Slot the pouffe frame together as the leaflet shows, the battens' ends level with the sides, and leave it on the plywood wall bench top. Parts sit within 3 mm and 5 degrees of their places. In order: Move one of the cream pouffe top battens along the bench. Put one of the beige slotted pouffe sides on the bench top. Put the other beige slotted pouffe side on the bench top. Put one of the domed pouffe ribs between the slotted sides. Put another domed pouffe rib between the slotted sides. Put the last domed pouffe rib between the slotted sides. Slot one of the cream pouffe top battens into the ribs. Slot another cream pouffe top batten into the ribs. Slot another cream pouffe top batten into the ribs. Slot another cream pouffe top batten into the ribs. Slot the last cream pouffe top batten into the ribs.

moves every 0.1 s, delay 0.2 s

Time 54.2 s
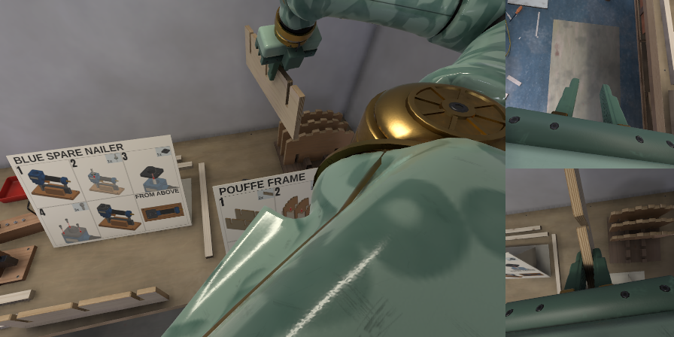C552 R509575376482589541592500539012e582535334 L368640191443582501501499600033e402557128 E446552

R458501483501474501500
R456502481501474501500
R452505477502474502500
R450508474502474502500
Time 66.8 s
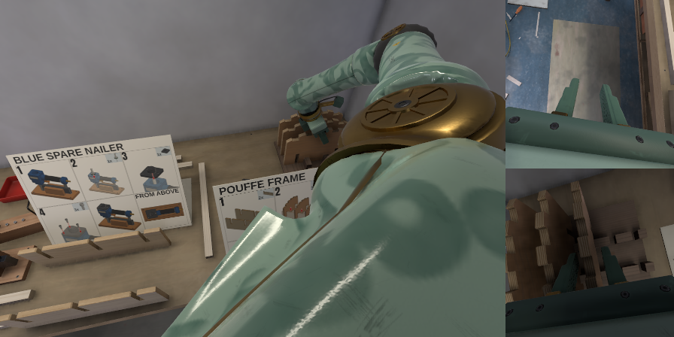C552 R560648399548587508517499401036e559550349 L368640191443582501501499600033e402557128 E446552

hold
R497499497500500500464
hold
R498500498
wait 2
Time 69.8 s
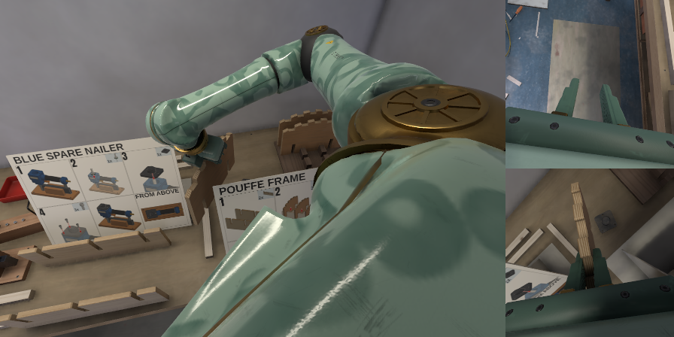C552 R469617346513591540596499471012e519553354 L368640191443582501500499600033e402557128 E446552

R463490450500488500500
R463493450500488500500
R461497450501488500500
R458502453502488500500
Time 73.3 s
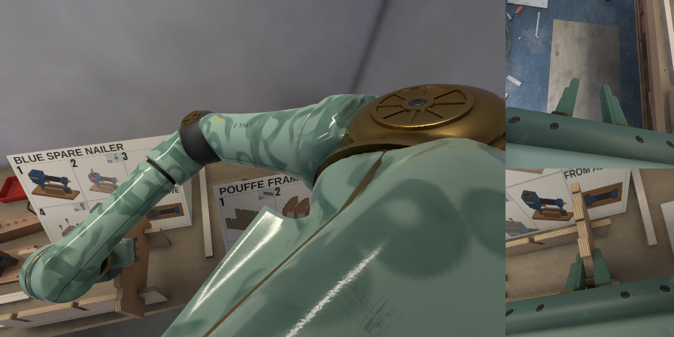C552 R425639300491587548598501517011e474575321 L368640192443582501501499600033e402557128 E446552

R497523500
R498517500
R498511500
R498506499
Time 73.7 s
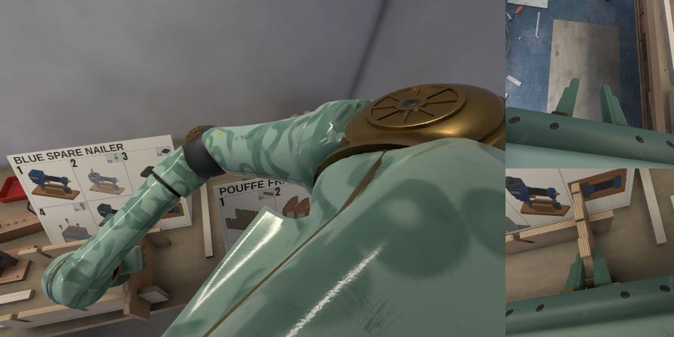C552 R425649301491587548598500517012e475579318 L368640192443582501501499600033e402557128 E446552

hold
R497503500
hold
hold
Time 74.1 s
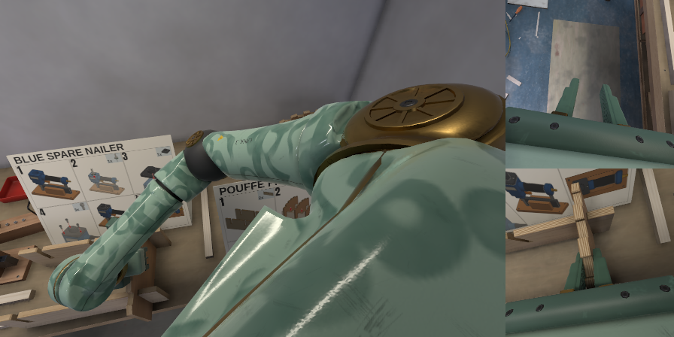C552 R425651300491587548598500517012e475580318 L368640192443582501501499600033e402557128 E446552

R497503500500500500524
hold
hold
hold
hold
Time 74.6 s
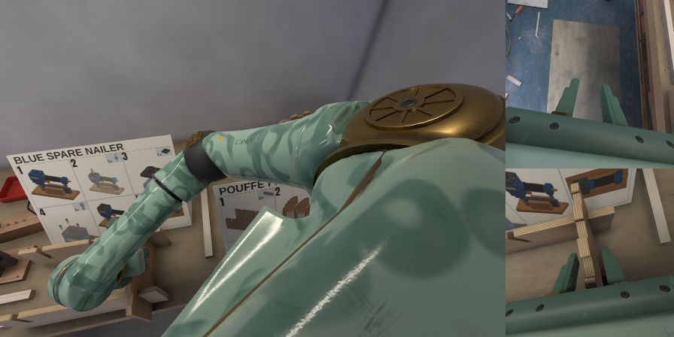C552 R425651300491587548598500517036e475580318 L368640192443582501501499600033e402557128 E446552

hold
R497495501
R498481501
R500466504500501500500
R503456512499505499500
R510458525499509499500
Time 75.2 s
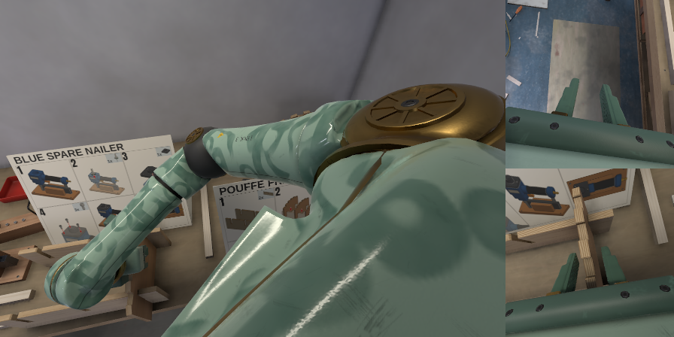C552 R425645301491587548598501518036e475576321 L368640192443582501501499600033e402557128 E446552

R520470539499513499500
R529481549499516499500
R533486553499518499500
R535489552500519499500
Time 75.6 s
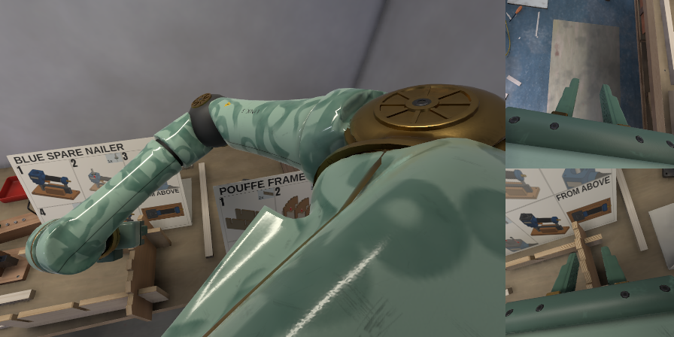C552 R432629313498588547600501504036e482566335 L368640192443582501501499600033e402557128 E446552

R536491550500519499500e558486537
R538491550500519499500e561487532
R540492549501519499500
R542494548501519499500
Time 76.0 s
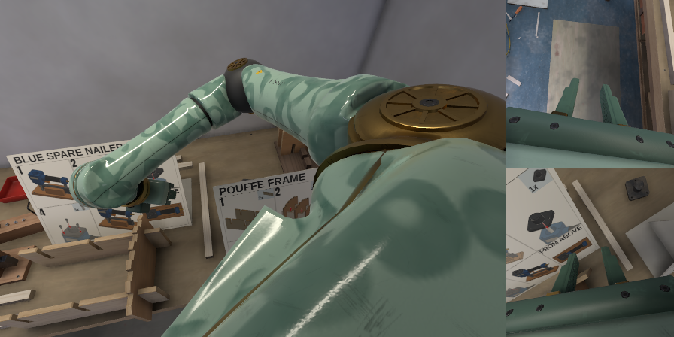C552 R448624334510589545597501478036e498560347 L369640192443582501501499600033e402557128 E446552

R543495546501519499500
R544495544501518499500
R545496541500518499500
R547498540500518499500
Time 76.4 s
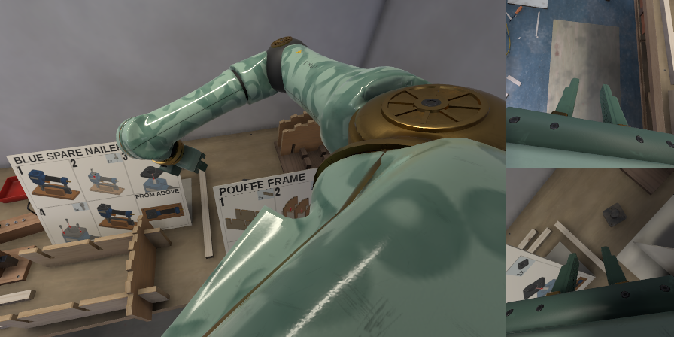C552 R466621354522588542588501452036e517555354 L368640192443582501501499600033e402557128 E446552

R549499539501517499500
R549499538501517499500
R550499536500517499500
R551500535500516499500
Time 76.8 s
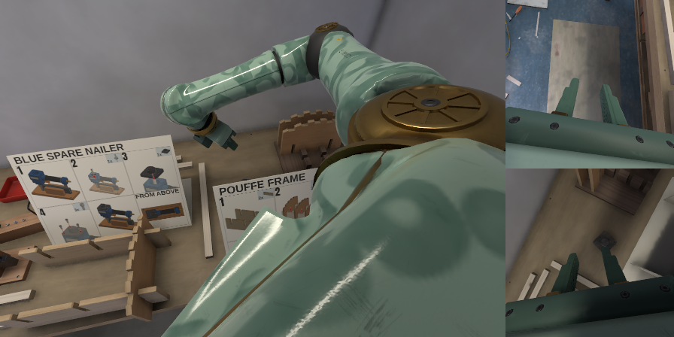C552 R487620371532588535573500432036e535551355 L368640191443582501501499600033e402557128 E446552

R551500534501516499500
R551500533501516499500
R551500532500516499500
R551500532500516499500
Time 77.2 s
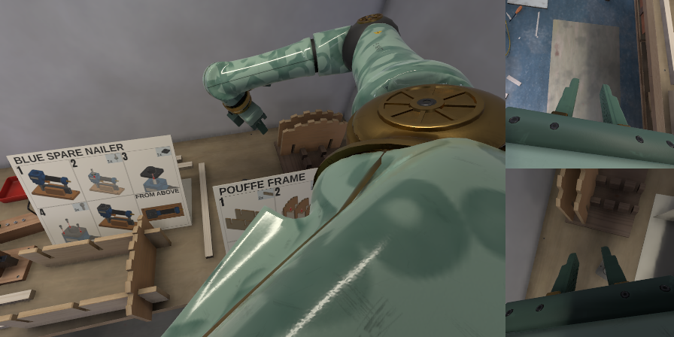C552 R510620386541587527555500416036e549547353 L368640191443582501501499600033e402557128 E446552

R551501531500515499500
R551501530501515500500
R549501529501514500500
R542501524500512499500
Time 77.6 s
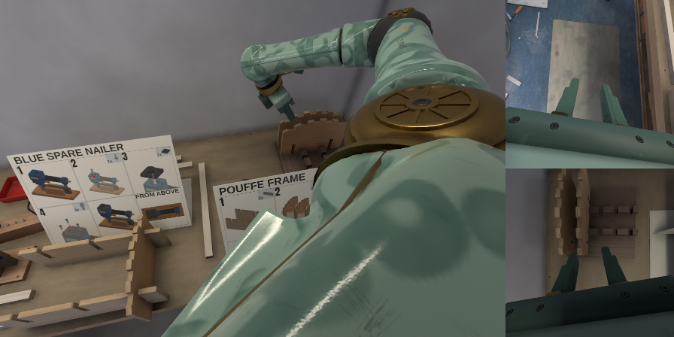C552 R532620400546587516535499406036e557545350 L368640191443582501501499600033e402557128 E446552

R531501517500509499500
R518501510501506500500
R506501503501503500500
R499500499
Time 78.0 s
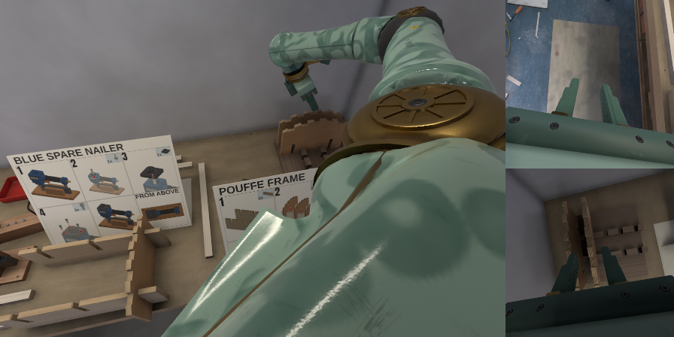C552 R550620410549587509519499402036e559544349 L368640191443582501501499600033e402557128 E446552

hold
hold
hold
hold
R497500497
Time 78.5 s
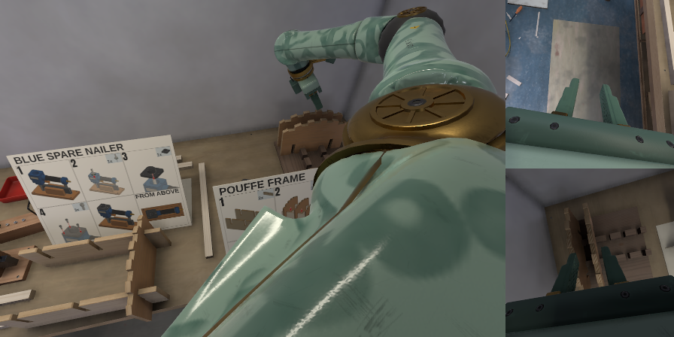C552 R551620410549587509518500402036e559544349 L368640191443582501501499600033e402557128 E446552

hold
R497500497
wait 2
R504514499
R511528500499500499500
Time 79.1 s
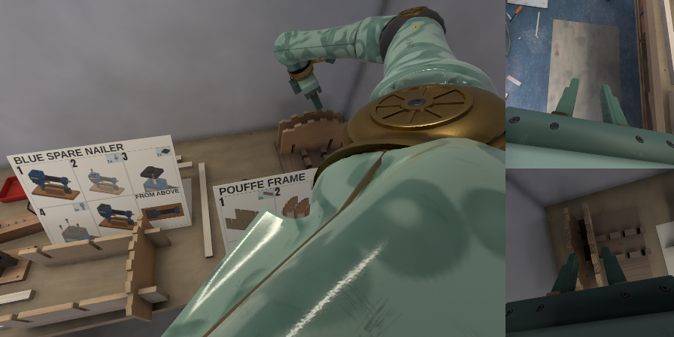C552 R551620410549587509518500402036e559544349 L368640191443582501501499600033e402557128 E446552

R515539501
R514544500499500500500
R509542499
R502535497500500500500
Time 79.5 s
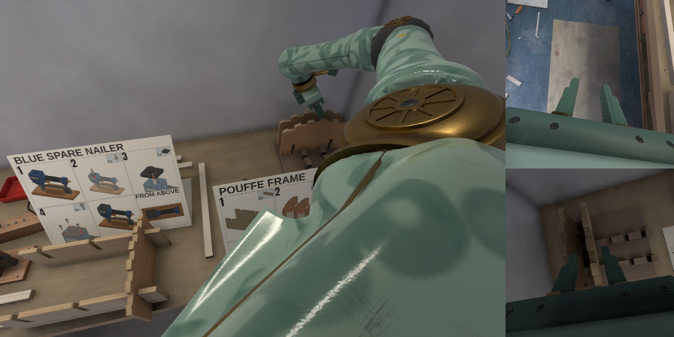C552 R557635411549587507517499402036e555550350 L368640191443582501501499600033e402557128 E446552

R498527496
R497520496
R498510497
hold
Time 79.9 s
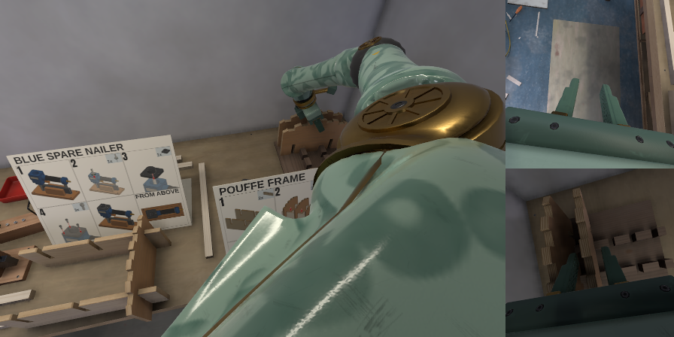C552 R558647411550587507517499401036e549557351 L368640191443582501501499600033e402557128 E446552

hold
R497500496
R497500496500500500464
hold
R498499497
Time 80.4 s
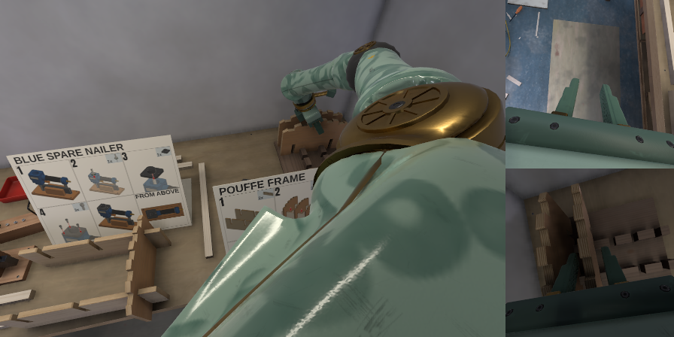C552 R558649411549587508517499402036e549558351 L368640191443582501501499600033e402557128 E446552

hold
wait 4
R499499497
hold
hold
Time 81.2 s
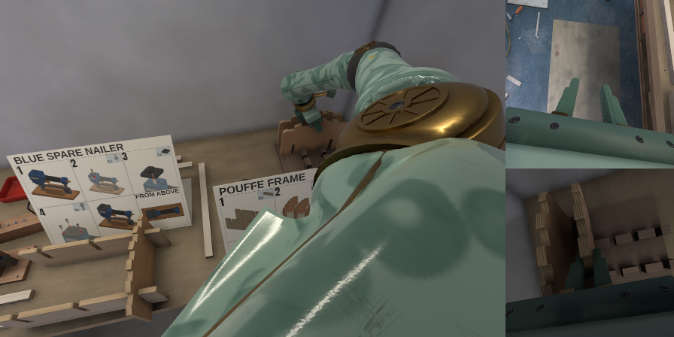C552 R558648411549587508517499402012e549557350 L368640191443582501501499600033e402557128 E446552

hold
R498487497e502495502
R498475497
R497466497
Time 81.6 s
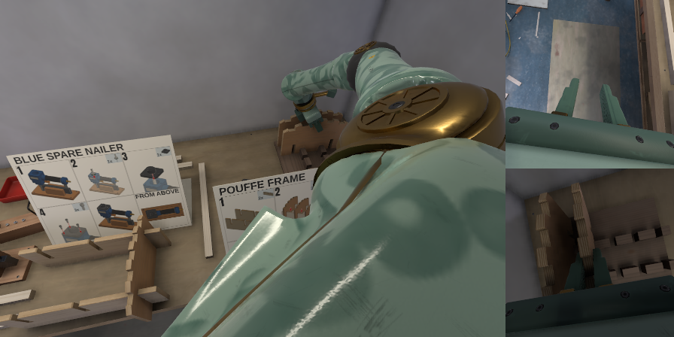C552 R558648411549587508517499402012e550556351 L368640191443582501501499600033e402557128 E446552

R494463495499499500500
R483461490499495500500
R471461483500489499500
R460463478500484499500
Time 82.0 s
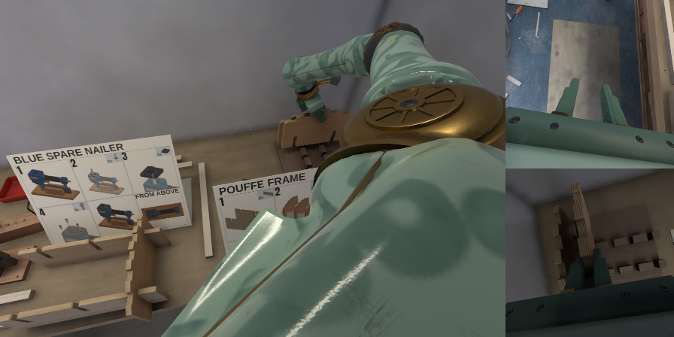C552 R557634411549587509519499402012e558547349 L368640191443582501501499600033e402557128 E446552

R455466475499482499500
R452470475499481500500
R450472475499479500500
R448473476499477500500
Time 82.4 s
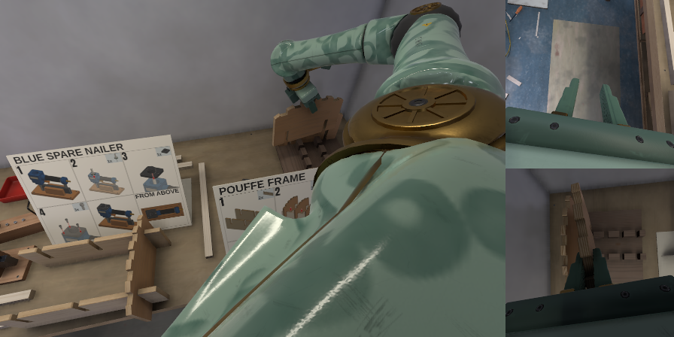C552 R542618403546586522542500409012e564541347 L368640191443582501500499600033e402557128 E446552

R446474477499476500500
R446477479499475500500
R446480481499475500500
R447482484499475500500
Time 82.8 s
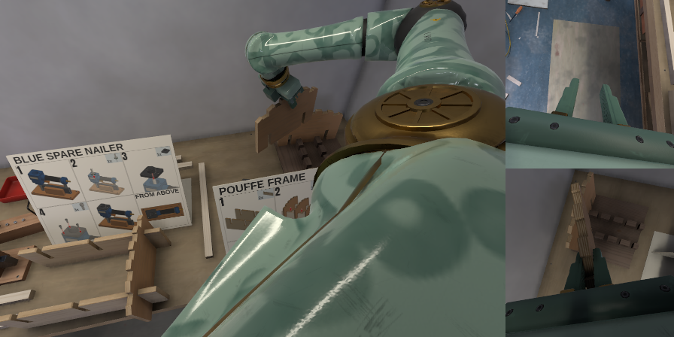C552 R522607393536586536570500429012e562541348 L368640191443582501500499600033e402557128 E446552

R448483485499475500500
R448483484499475500500
R447482483500475500500
R446480482500475500500e494494503
